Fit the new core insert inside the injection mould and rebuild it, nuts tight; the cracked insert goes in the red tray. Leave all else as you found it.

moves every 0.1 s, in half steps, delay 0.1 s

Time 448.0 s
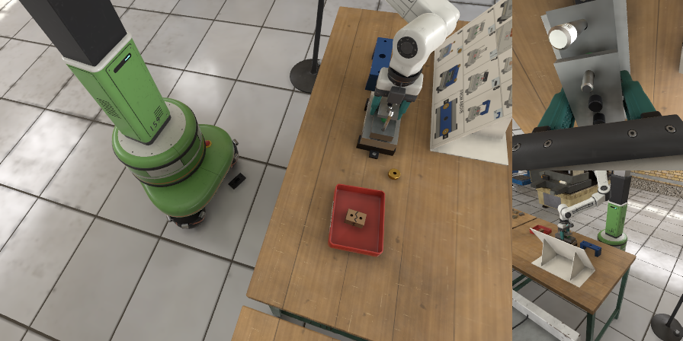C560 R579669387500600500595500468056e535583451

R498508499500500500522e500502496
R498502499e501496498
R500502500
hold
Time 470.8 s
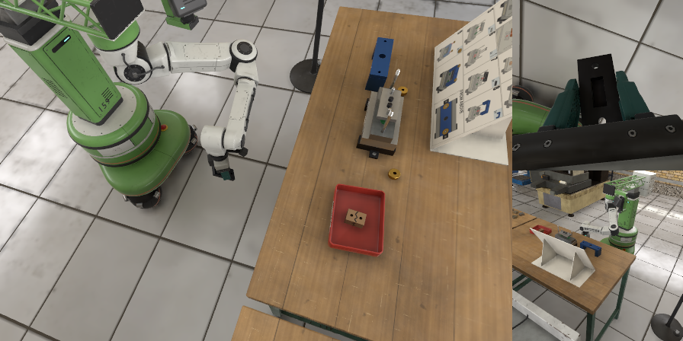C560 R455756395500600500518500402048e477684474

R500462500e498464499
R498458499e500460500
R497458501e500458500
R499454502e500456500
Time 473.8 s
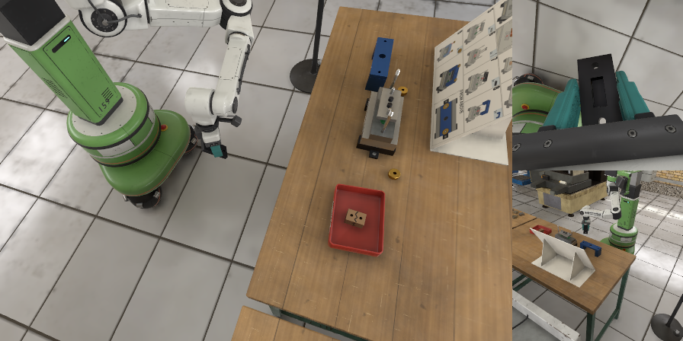C560 R454714395500600500518500402048e477642474

R499464502e500466500
R499456502e500458500
R500448500e501454498
R500444500e503452499
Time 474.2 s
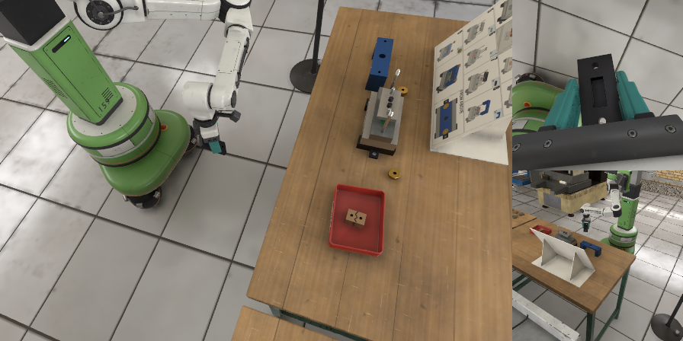C560 R454706395500600500518500402048e477634474

R500452500e501458498
R500458500e500462500
R500460500e498462499
R500456500e500458500
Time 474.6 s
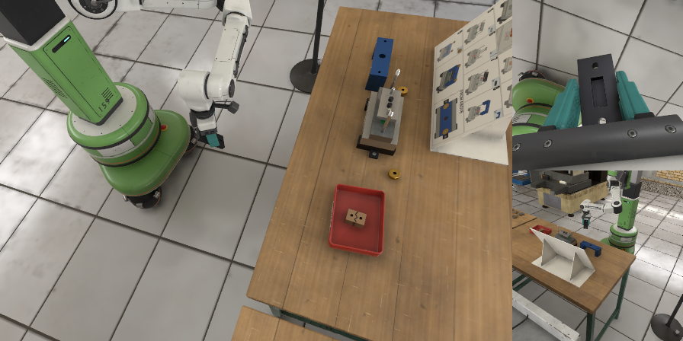C560 R455697395500600500518500402048e477625474

R500458500e500458500
R497456501e501458498
R497458501e500462500
R500458500e500462500
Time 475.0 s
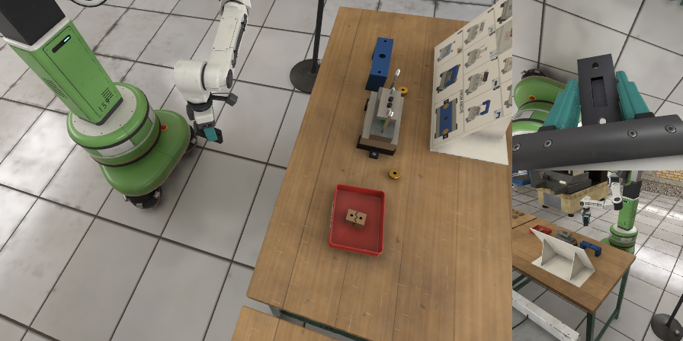C560 R454689395500600500518500402048e477617474

R500460500e500462500
R500460500e500462500
R500460500e500462500
R500458500e500462500
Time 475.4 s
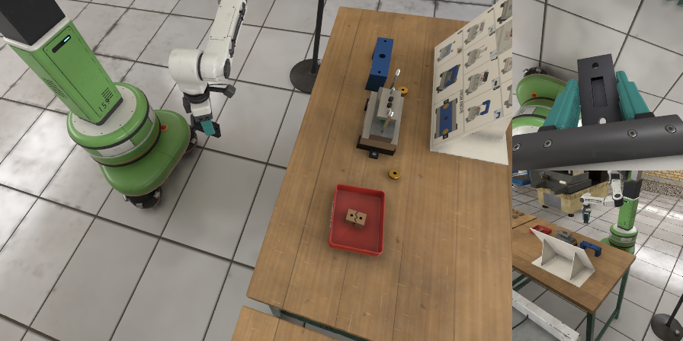C560 R454681395500600500518500402048e477609474

R500460500e500462500
R500460500e500462500
R500460500e500462500
R499458502e500462500
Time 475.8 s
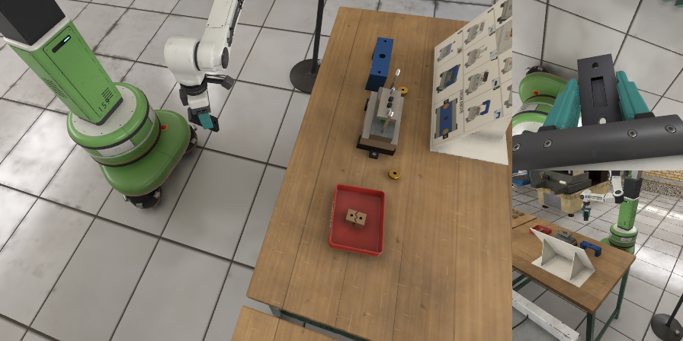C560 R455673395500600500518500402048e477602474

R499462502e500464500
R500462500e501464498
R498464499e499466497
R498460499e498462499
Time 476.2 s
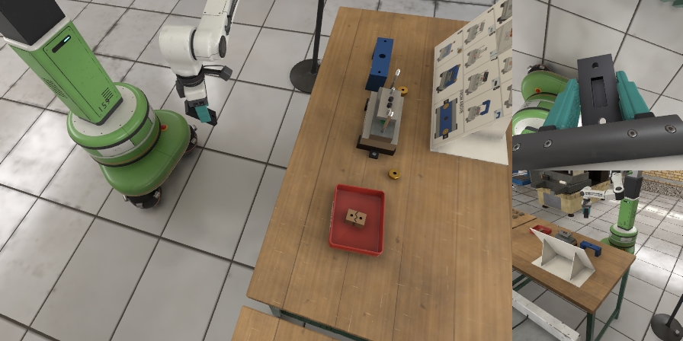C560 R455666395500600500518500402048e477594474

R500456500e500456500
R500456500e500458500
R500456500e500460500
R500456500e500460500
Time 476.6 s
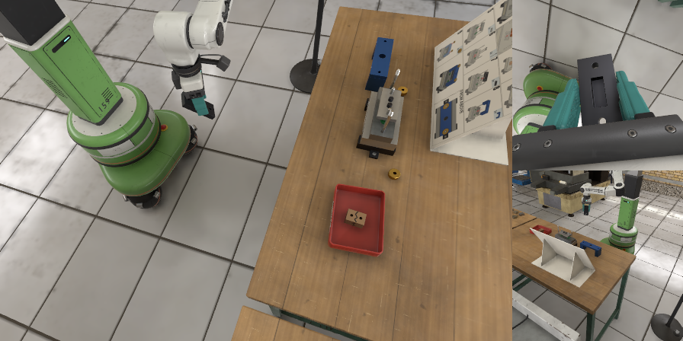C560 R454658395500600500518500402048e477586474

R499458502e500460500
R499460502e500462500
R500462500e500464500
R500466500e498466499
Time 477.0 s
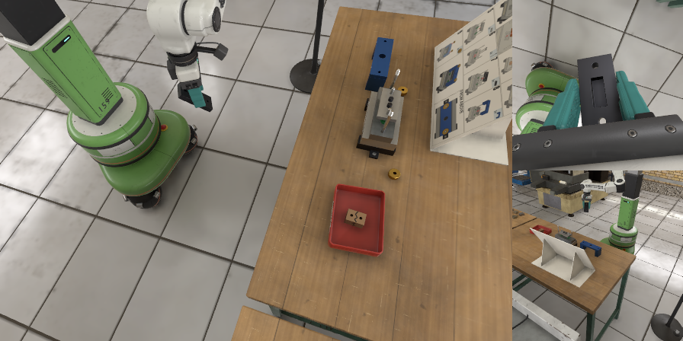C560 R454650395500600500518500402048e477578474

R498474499e498470499
R498484499e498482499
hold
hold
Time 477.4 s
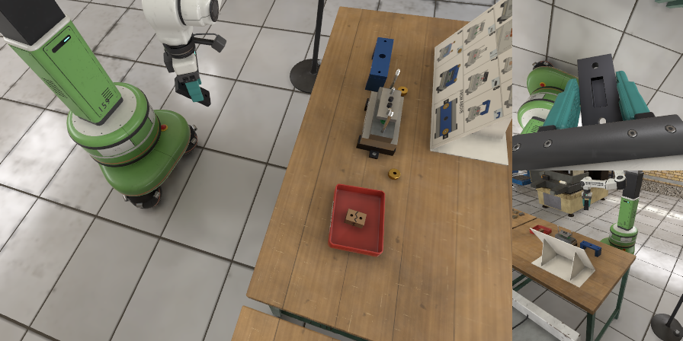C560 R454646395500600500518500402048e477575474

R499494502
hold
hold
hold
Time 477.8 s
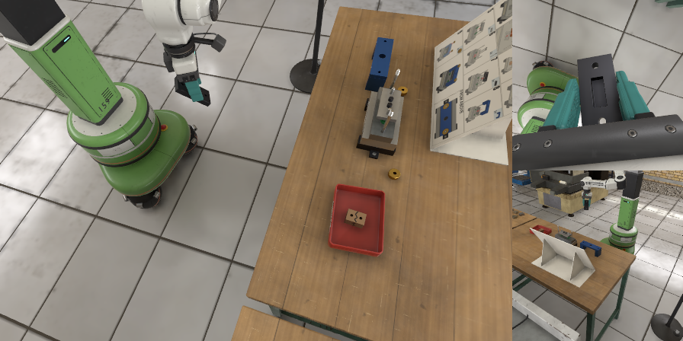C560 R454646395500600500518500402048e477574474

B502500500
R500496500 B506500500
B510500500
B515500500
B519500500
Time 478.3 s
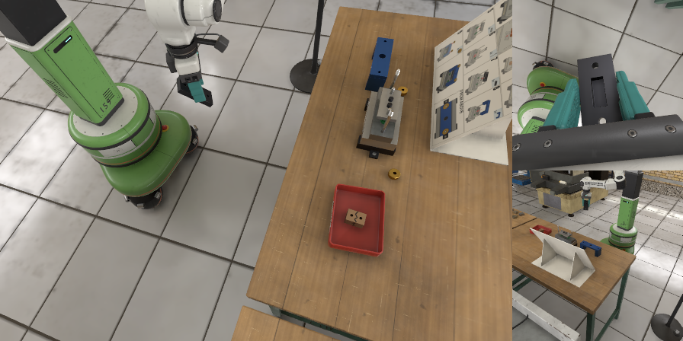C560 R457646394500600500518500402048e481574472

B523500500
B527500500
B531500501
B534500501
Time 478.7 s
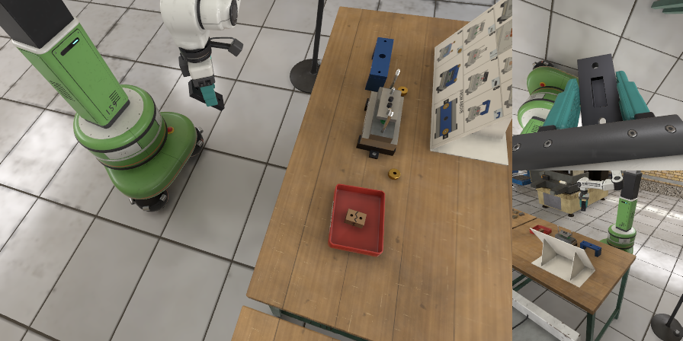C560 R467646389500600500518500402048e491574467

B536500500
B537500500
B538499500
B539499500
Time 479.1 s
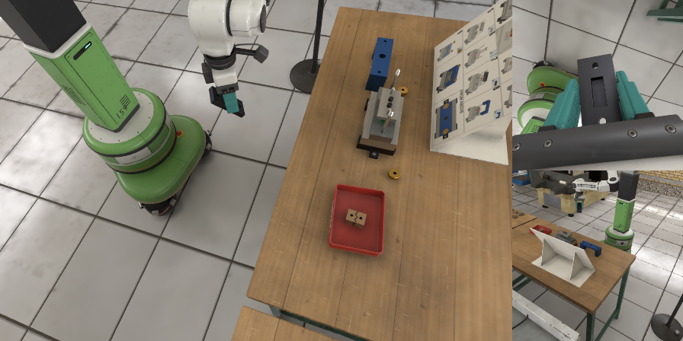C560 R481646382500600500518500402048e506574460

B539500501
B538500501
B537500500
B535500500
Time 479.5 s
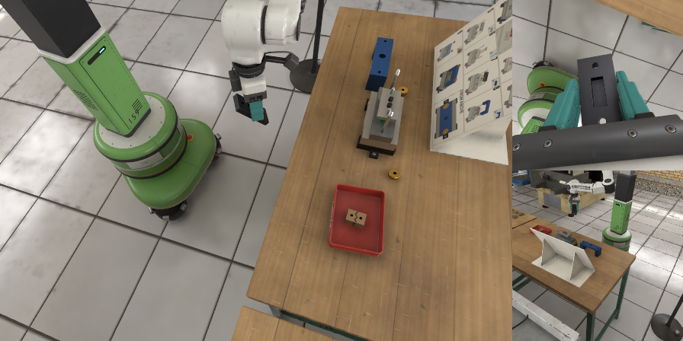C560 R496646375500600500519500402048e521574453

B532500500
B529500500
B526500500
B522500501
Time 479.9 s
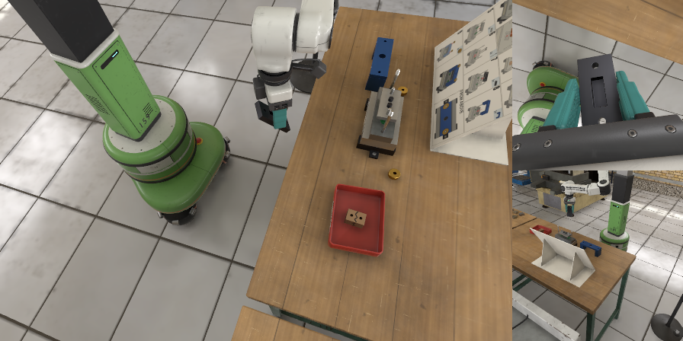C560 R509646369500600500519500402048e532574447

B518500501
B513500500
B508500500
hold
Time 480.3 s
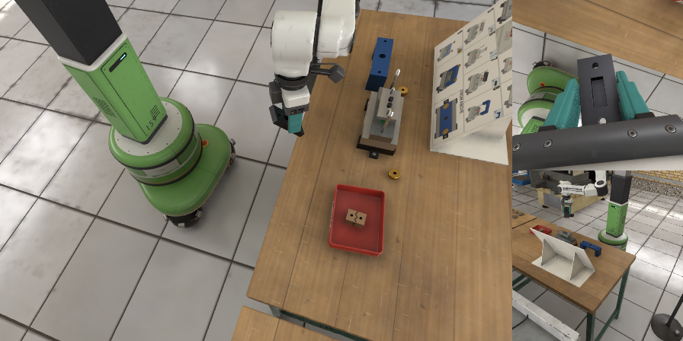C560 R515646366500600500519500402048e538574445

hold
hold
hold
R514514492504510517500
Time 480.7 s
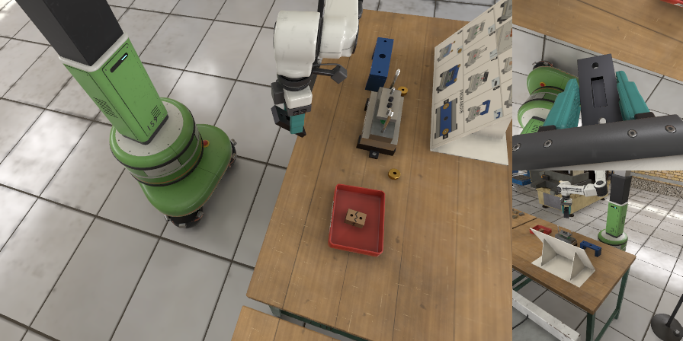C560 R516646366500600500519500402048e538574445

R528530485505520534500
R539540480506524544500
R540538478505524545500
R538538477502526546500
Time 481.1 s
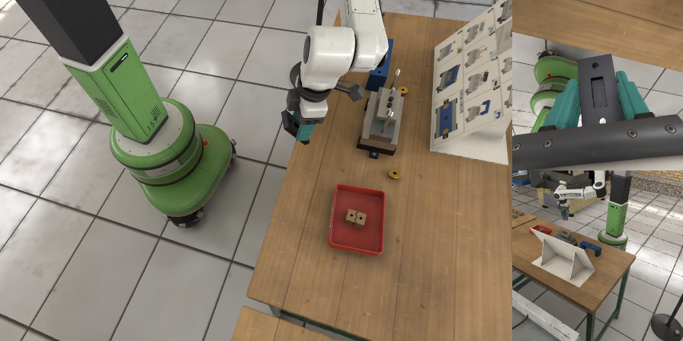C560 R521652363477597505505506400048e537580439

R540538478498524544500
R542540479498524544500
R542542479497522543500
R530550483496516536500
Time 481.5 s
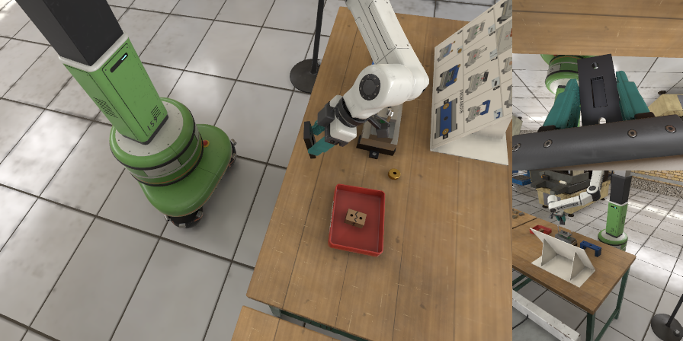C560 R530661358448584512485505401048e536589424

R521556489497510524500
R509554496498506511500
R503544499
R502528501500502500500
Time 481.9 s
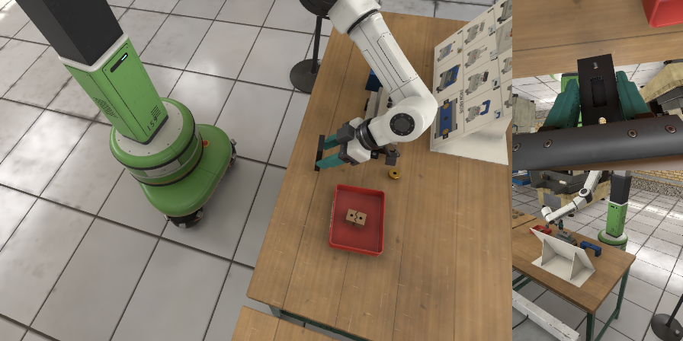C560 R533672356436576514478500402048e532595413

R500518500502500501537
R500508500
hold
hold
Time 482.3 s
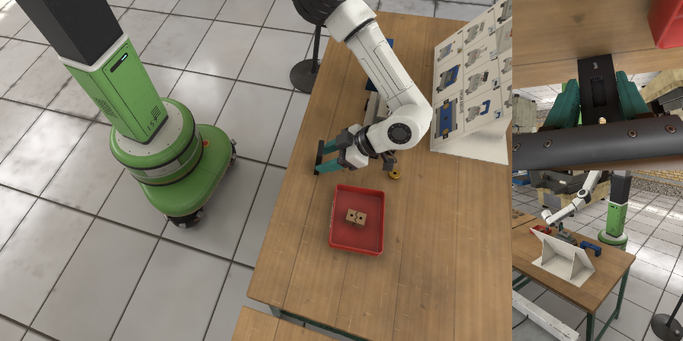C560 R533676356436575514478500402049e532596411

hold
hold
hold
hold
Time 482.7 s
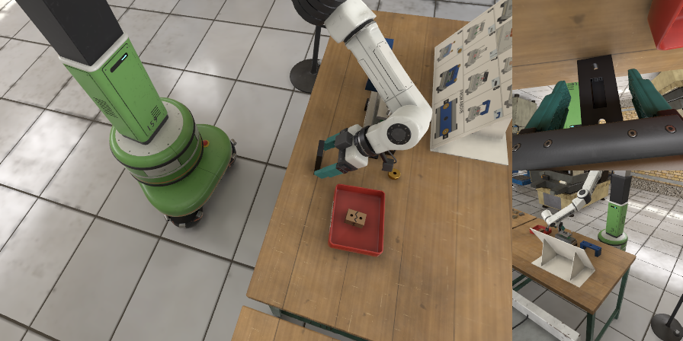C560 R533676356436575515478500402085e532596411

hold
hold
R500498500497500489500e509486523
R501496498493500477500
R502496501492500471500
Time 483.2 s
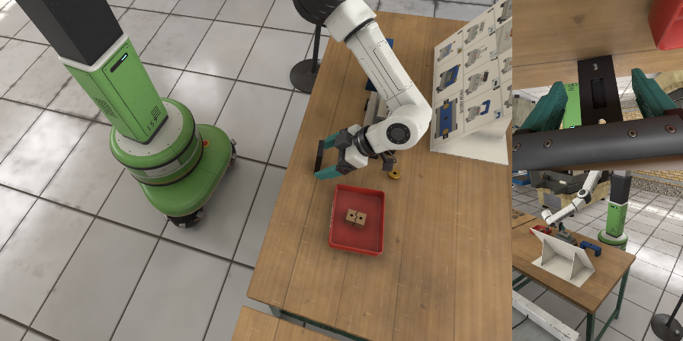C560 R534676356440579514478500402085e533594415

R502498501493500470500
R500496500493500470500
R501494498492500467500
R503496499494500465500
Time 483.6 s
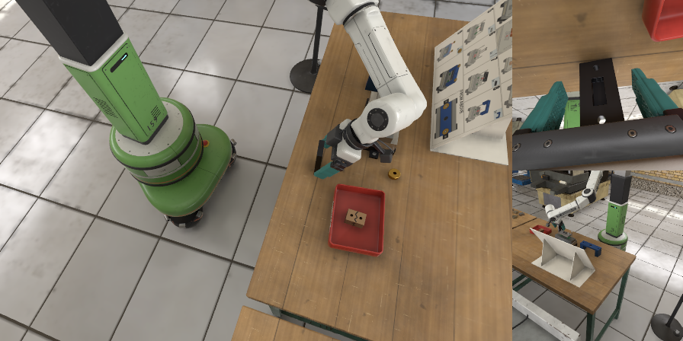C560 R534675356459591509478500402085e535591425

R500496500494500465500
R500496500492500467500e509474527
R500496500492500464500
R500496500490500463500
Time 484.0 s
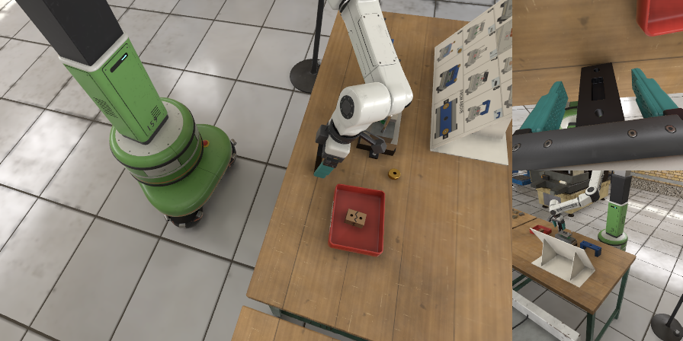C560 R534675356483598504478500402085e537586431

R498496499490500463500
R500496500493500462500
R499496502493500462500
R497496501491500461500
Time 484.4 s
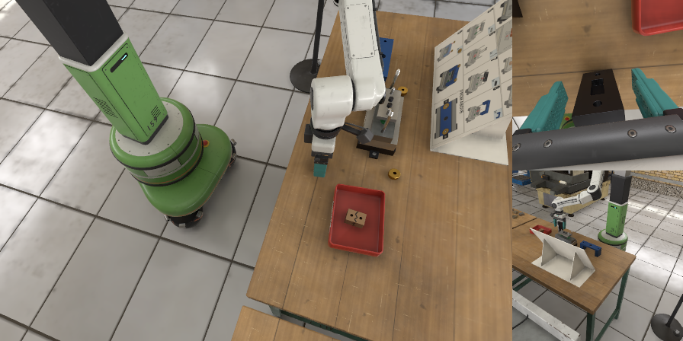C560 R534674356510599498478500402085e538583433

R499498502491500461500
R498498499492500460500
R497498501492500460500
R498496499491502461500
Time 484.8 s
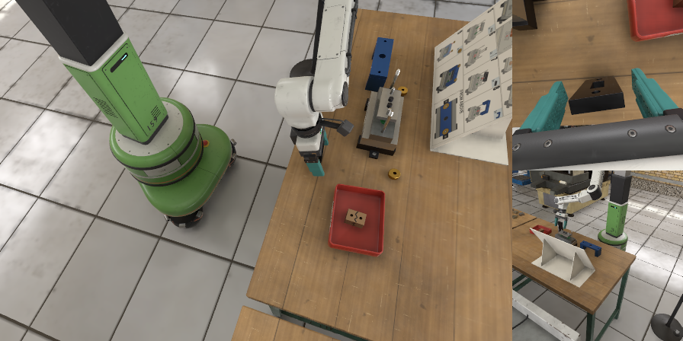C560 R534674356537592491478500402085e537584432

R498498499491500461500
R497498501491500461500
R497498501491500461500
R497498501493500462500
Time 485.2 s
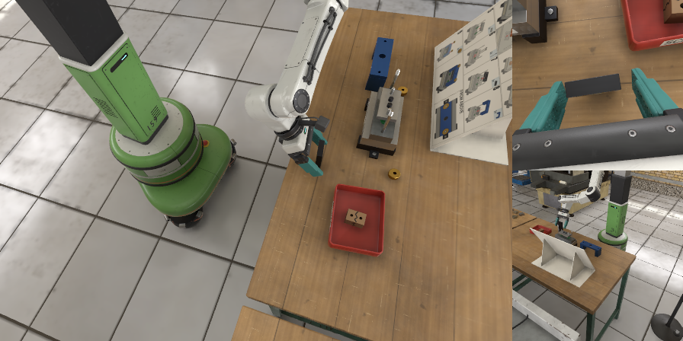C560 R533673356561578485477499403085e535589428

R498500499493500462500
R497500501493500462500
R499500502493500462500
R497500501494500465500
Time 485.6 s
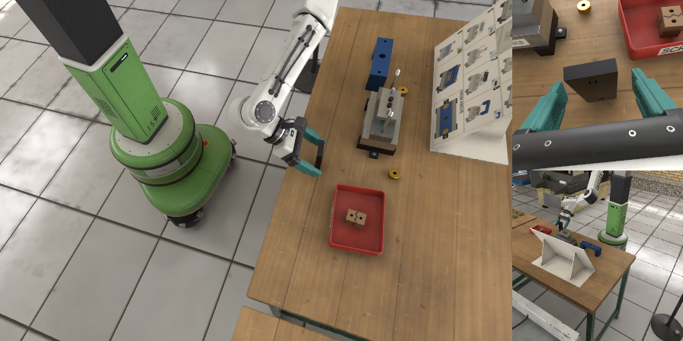C560 R533673356579558481477500403085e532596422

R498500499492500467500
R500500500492500467500e475538484
R497500501493500470500e467546500
R499500502493498470500e466546509
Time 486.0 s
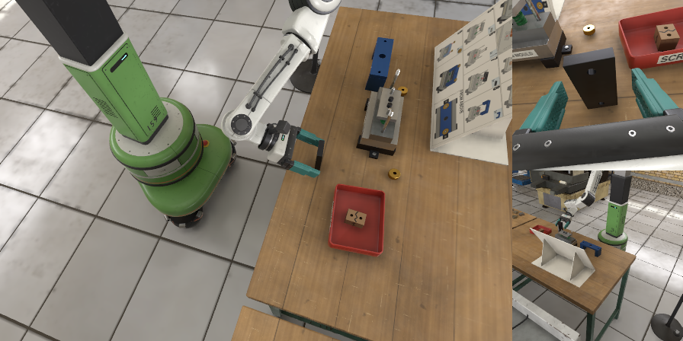C560 R533673356591537479477500403085e527604419

R499500502494500472500e467542508
R497500501496500483500
R497498501
hold
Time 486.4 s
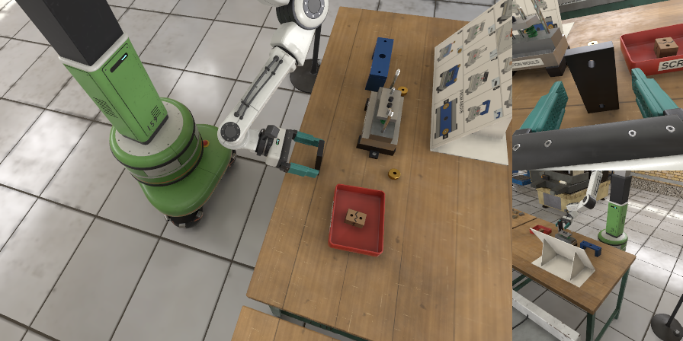C560 R533673356595522478478500403085e523609420

hold
hold
hold
R503500499
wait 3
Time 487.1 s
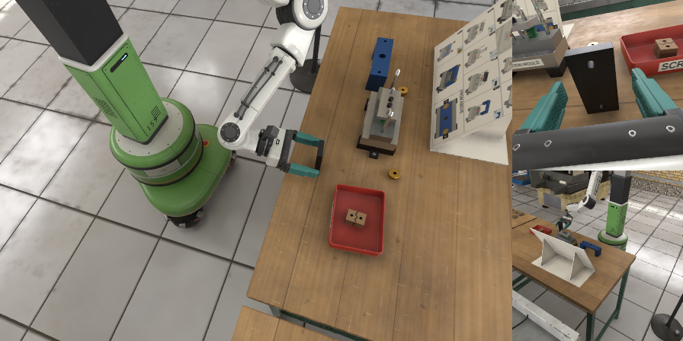C560 R533673356595522478478500403085e523609420

R500500500500500500460
R500500500500500500460
R500500500500500500460
R500500500500500500460
R500500500500500500460
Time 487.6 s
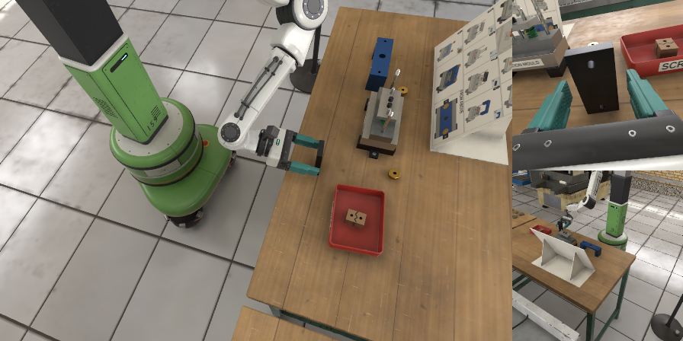C560 R533674356595522478478500403063e523609420

R498500499500500500460
R498498499500500500460
R498498499500500500460
R500498500500500500490
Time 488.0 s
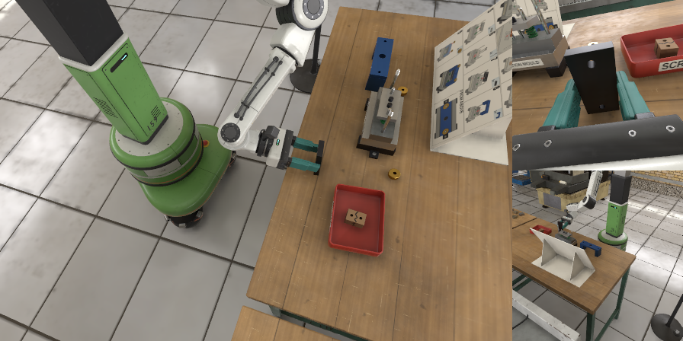C560 R533674356595522478478500402048e523609419

R500498500500500500490
R500498500500500500490
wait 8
R501482503496500502500e500498526
R506466506492500509500e502492553
R520454517479494529500e513472584
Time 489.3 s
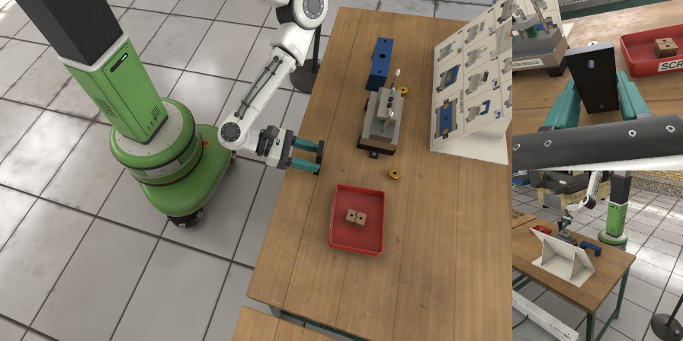C560 R533672356595524478478498403048e523609425

R531448526467490545500
R536442532460484555500
R535440534461480558500
R534440533464476558500
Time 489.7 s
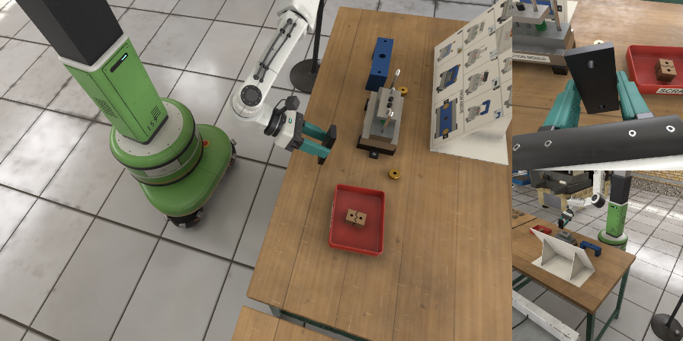C560 R539661362584549478492471405048e526598447

R534442533464474558500
R536444532467470557500
R541448536470468559500
R548454537474464559500
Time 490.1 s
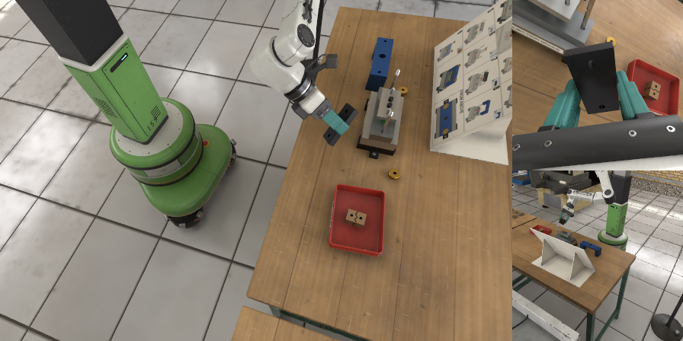C560 R546650368562575477527453416048e523588465

R555460537477462559500
R562468537481460557500
R570474539485458557500
R574478540490456557500
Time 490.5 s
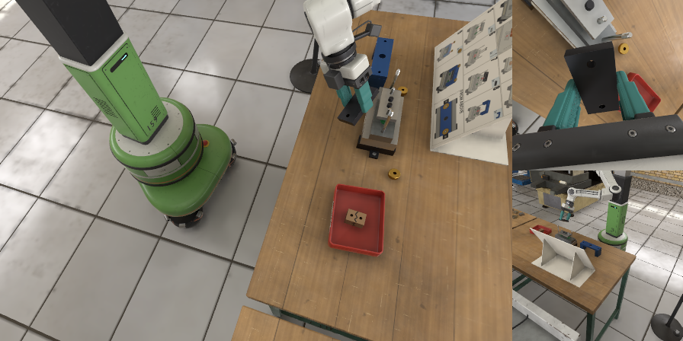C560 R558643376532592478566461436048e522583470

R573480539494458555500
R568484535497460550500
R562494532498464544500
R550516522501476529500
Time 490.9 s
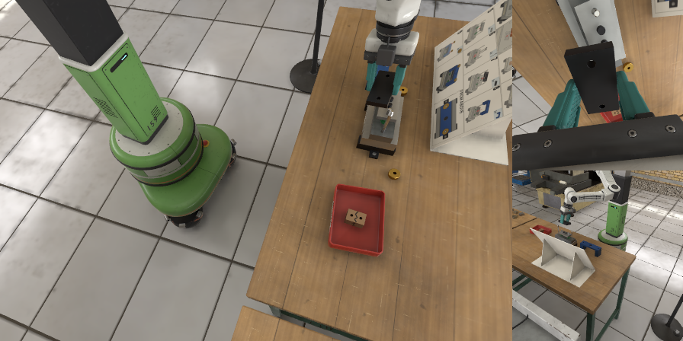C560 R573640384501598479591491460048e527581464

R535538512501490513500
R518544505
R508538503
R503522502
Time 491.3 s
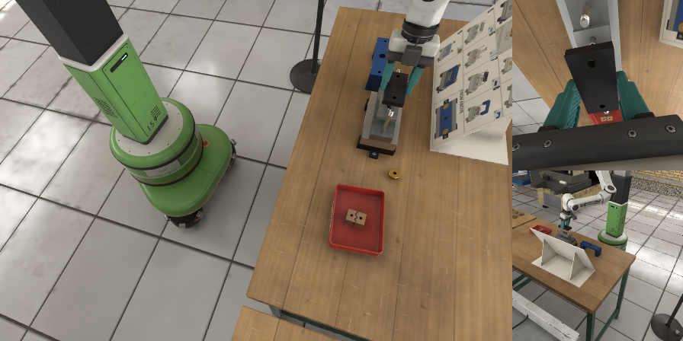C560 R579648387493598480595500468048e528585459

R500506500
hold
hold
hold
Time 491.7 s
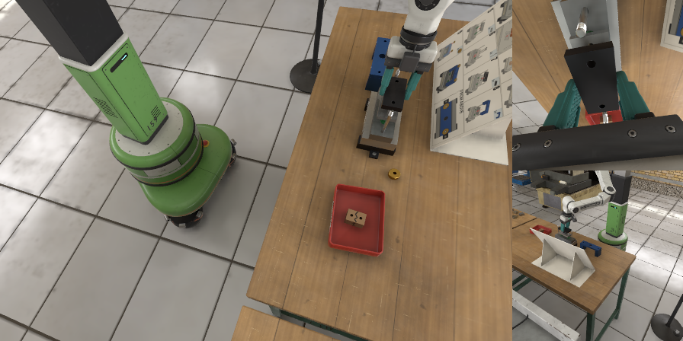C560 R580650387493598480595500467048e528585459

R500502500500498500500
R499508502
R497508501
R499504502
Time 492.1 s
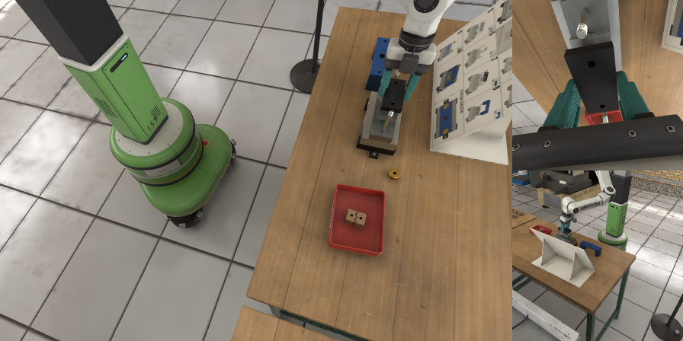C560 R579652387493598480595500468048e527586459

R500504500
R500506500
hold
hold
